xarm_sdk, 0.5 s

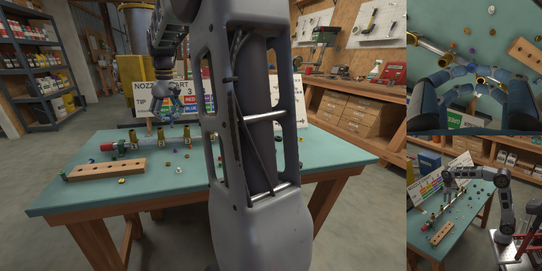R 798 -196 141, 2 1 -100, 8 100 1, 13, tips 18 -18 131, 18 11 131, -18 9 130, -18 -9 130. Base. Head -47 27. Camera 312 123 366, 61 -65 -46, -73 -68 0
arm.set_servo_cartesian([797.9, -196.4, 141.5, 179.5, 1.0, 175.1])
arm.set_gripper_position(85)
arm.move_thumb(18.4, -17.6, 131.3)
arm.move_index(18.4, 11.0, 131.1)
arm.move_middle(-18.4, 9.0, 129.9)
arm.move_ring(-18.4, -9.2, 130.0)
base.move(0.0, 0.0, 0.0)
head.move(-46.8, 27.5)

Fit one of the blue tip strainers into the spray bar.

arm.set_servo_cartesian([798.7, -270.7, 131.1, 179.7, -0.1, 174.9])
arm.set_gripper_position(0)
arm.move_thumb(18.4, -15.1, 130.0)
arm.move_index(18.4, 8.4, 129.9)
arm.move_middle(-18.4, 8.6, 130.3)
arm.move_ring(-18.4, -9.4, 130.0)
base.move(-0.1, -0.1, 0.0)
